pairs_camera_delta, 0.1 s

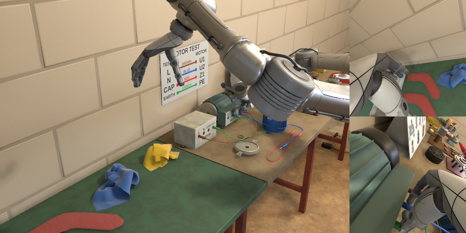R 342 -12 1893, -13 90 41, 64 -24 73, 6, tips 17 36 121, 18 67 122, 7 49 68, -11 46 60. L -43 -102 1012, 2 91 41, 100 1 -7, 104, tips 9 10 133, 25 -112 135, 6 -113 135, -11 -113 131. Camera 833, -2 -91 -41

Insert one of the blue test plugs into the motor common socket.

R: position x=+2 y=-1 z=+0 rotation rx=+0.1 ry=+0.1 rz=+0.0 grip=+1 thumb thumb_x=+0 thumb_y=+1 thumb_z=+0 index index_x=-1 index_y=+2 index_z=+0 middle middle_x=+0 middle_y=-1 middle_z=+0 ring ring_x=+0 ring_y=-1 ring_z=+1 | L: position x=+0 y=+0 z=+0
